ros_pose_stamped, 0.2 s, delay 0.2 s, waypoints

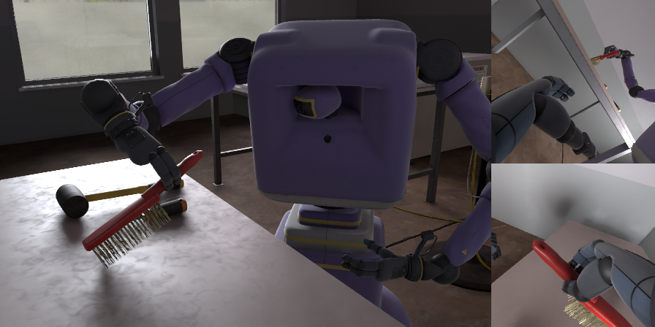R 601 -269 845, -29 30 -91, 71 71 1, 16, tips 17 26 105, 26 57 106, 7 57 106. L 338 94 589, -41 -90 14, -90 42 9, 83, tips 17 11 104, 26 -92 107, 7 -92 107. Camera 1377 99 1142, -92 -25 -31, -26 97 -2
right_pose: {position: {x: 0.6005, y: -0.2686, z: 0.8451}, orientation: {x: -0.373, y: -0.903, z: -0.085, w: 0.197}}
right_gripper: {position: 0.0158}
right_thumb: {thumb_x: 0.0172, thumb_y: 0.0258, thumb_z: 0.1051}
right_index: {index_x: 0.0263, index_y: 0.0572, index_z: 0.1063}
right_middle: {middle_x: 0.0072, middle_y: 0.0572, middle_z: 0.1063}
left_pose: {position: {x: 0.3384, y: 0.0936, z: 0.5885}, orientation: {x: 0.381, y: -0.533, z: 0.379, w: 0.654}}
left_gripper: {position: 0.0826}
left_thumb: {thumb_x: 0.0168, thumb_y: 0.0108, thumb_z: 0.1042}
left_index: {index_x: 0.0263, index_y: -0.0917, index_z: 0.1066}
left_middle: {middle_x: 0.0072, middle_y: -0.0917, middle_z: 0.1066}

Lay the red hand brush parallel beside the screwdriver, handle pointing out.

right_pose: {position: {x: 0.5715, y: -0.2398, z: 0.7789}, orientation: {x: -0.389, y: -0.894, z: -0.088, w: 0.201}}
right_gripper: {position: 0.0022}
right_thumb: {thumb_x: 0.0198, thumb_y: 0.0520, thumb_z: 0.0936}
right_index: {index_x: 0.0263, index_y: 0.0379, index_z: 0.0973}
right_middle: {middle_x: 0.0072, middle_y: 0.0470, middle_z: 0.1023}
left_pose: {position: {x: 0.3387, y: 0.0939, z: 0.5885}, orientation: {x: 0.380, y: -0.533, z: 0.379, w: 0.654}}
